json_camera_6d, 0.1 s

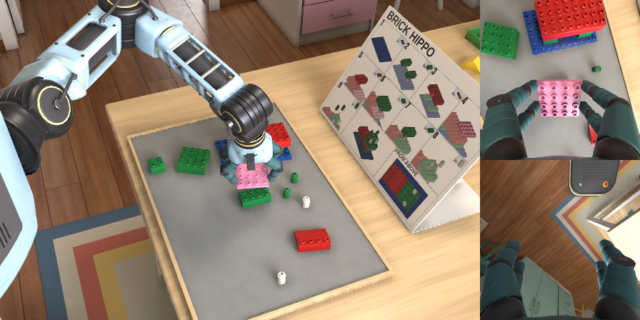R -169 378 423, 0 72 70, 33 -66 68, 112, tips 19 -66 131, 19 66 131, -19 66 131, -19 -66 131. L 24 19 1150, 6 47 88, 100 -6 -3, 58, tips 19 36 131, 19 -38 131, -19 -38 131, -19 37 131. Base. Camera 913, 0 -72 -70
{"right": {"position": [-0.169, 0.378, 0.423], "rotation": [-0.945, -0.227, 0.235, 0.327, -0.661, 0.676], "gripper": 0.112, "thumb": [0.019, -0.066, 0.131], "index": [0.019, 0.066, 0.131], "middle": [-0.019, 0.066, 0.131], "ring": [-0.019, -0.066, 0.131]}, "left": {"position": [0.024, 0.019, 1.150], "rotation": [-0.037, -0.881, 0.472, 0.998, -0.061, -0.034], "gripper": 0.058, "thumb": [0.019, 0.036, 0.131], "index": [0.019, -0.038, 0.131], "middle": [-0.019, -0.038, 0.131], "ring": [-0.019, 0.037, 0.131]}, "base": [0.000, 0.000, 0.000]}

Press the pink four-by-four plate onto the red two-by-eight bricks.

{"right": {"position": [-0.169, 0.378, 0.423], "rotation": [-0.945, -0.227, 0.235, 0.327, -0.660, 0.676], "gripper": 0.112, "thumb": [0.019, -0.066, 0.131], "index": [0.019, 0.066, 0.131], "middle": [-0.019, 0.066, 0.131], "ring": [-0.019, -0.066, 0.131]}, "left": {"position": [0.019, -0.007, 1.173], "rotation": [0.334, -0.793, 0.510, 0.935, 0.210, -0.286], "gripper": 0.044, "thumb": [0.019, 0.026, 0.129], "index": [0.019, -0.020, 0.129], "middle": [-0.019, -0.020, 0.129], "ring": [-0.019, 0.020, 0.129]}, "base": [0.000, 0.000, 0.000]}
